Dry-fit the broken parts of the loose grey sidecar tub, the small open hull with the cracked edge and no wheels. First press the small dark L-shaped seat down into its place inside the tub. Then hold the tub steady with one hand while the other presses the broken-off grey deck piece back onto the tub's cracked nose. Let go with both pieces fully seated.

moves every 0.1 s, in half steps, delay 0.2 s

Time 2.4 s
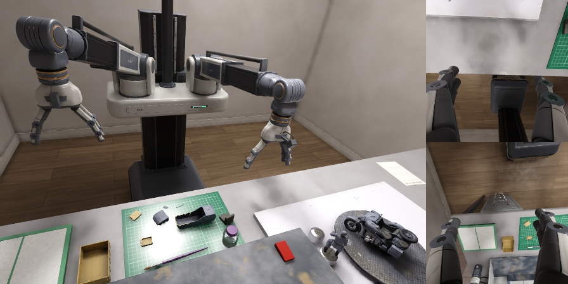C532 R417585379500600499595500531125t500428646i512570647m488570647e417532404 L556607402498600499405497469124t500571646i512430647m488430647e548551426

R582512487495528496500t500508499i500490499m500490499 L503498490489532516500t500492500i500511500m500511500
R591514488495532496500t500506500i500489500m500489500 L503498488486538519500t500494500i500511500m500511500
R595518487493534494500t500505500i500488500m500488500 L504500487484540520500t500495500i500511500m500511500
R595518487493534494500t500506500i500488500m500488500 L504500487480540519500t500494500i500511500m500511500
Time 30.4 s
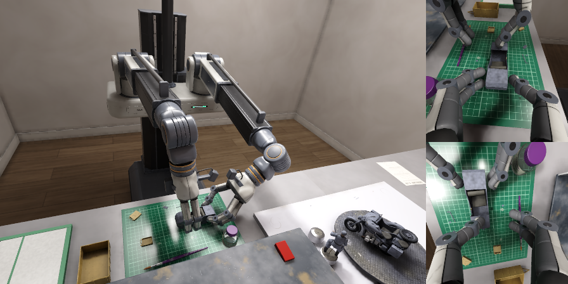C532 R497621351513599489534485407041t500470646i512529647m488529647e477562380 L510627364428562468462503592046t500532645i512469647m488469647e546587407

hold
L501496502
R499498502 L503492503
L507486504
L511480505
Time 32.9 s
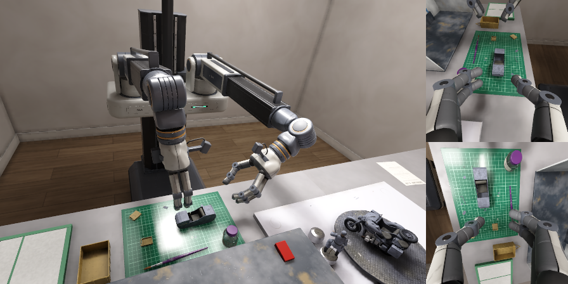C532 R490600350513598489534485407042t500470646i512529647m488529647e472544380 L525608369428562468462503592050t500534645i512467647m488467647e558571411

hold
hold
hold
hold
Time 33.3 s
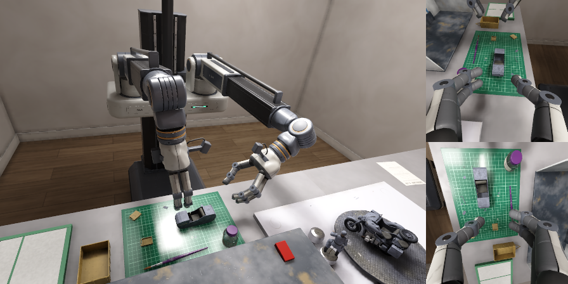C532 R490600350513598489534485407042t500470646i512529647m488529647e472544380 L525608369428562468462503592050t500534645i512467647m488467647e558571411

done
